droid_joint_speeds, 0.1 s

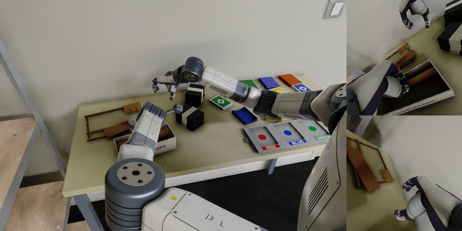R joints 43 36 -24 90 19 -72 20, 700 -356 109, 24 -20 -95, 97 -5 25, 65, tips 15 7 124, 23 87 126, 6 87 125, -10 40 66, -22 39 59. L joints 90 1 -107 67 65 -42 49, 654 -138 60, 8 -4 -100, -83 55 -9, 0, tips 15 -36 124, 16 -57 126, 6 -44 74, -10 -41 66, -21 -39 59. Torso joints 683. Base. Camera 241 364 671, 39 -67 -63, -88 -48 -3

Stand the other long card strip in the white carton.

[0.06, -0.11, -0.03, -0.07, -0.14, -0.14, 0.17, 0.32, 0.000, 0.000, 0.000, 0.000, 0.000, 0.000, 0.000, 0.000, 0.000, 0.000, 0.000, 0.000, 0.000, 0.000, 0.000, 0.03, 0.01, 0.02, 0.02, 0.03, -0.03, -0.02, 0.96, -0.001, 0.049, 0.000, -0.010, -0.058, 0.001, 0.000, 0.000, 0.000, 0.000, 0.000, 0.000, 0.000, 0.000, 0.000, 0.000, 0.000, 0.000, 0.00]
